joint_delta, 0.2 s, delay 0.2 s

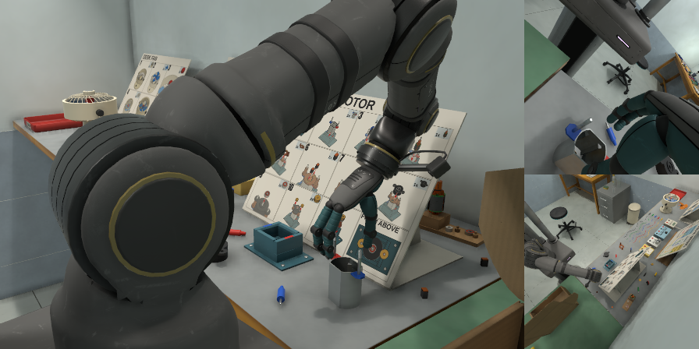R joints 13 58 38 74 -10 87 -140, 445 112 92, 0 0 -100, -95 31 0, 56, tips 13 5 105, 18 73 105, 3 73 105. Torso joints 572. Base. Camera -93 -287 411, 65 70 -30, 73 -68 -1

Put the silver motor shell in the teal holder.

R489544485491485466491501t500500500m500500500 B500500500
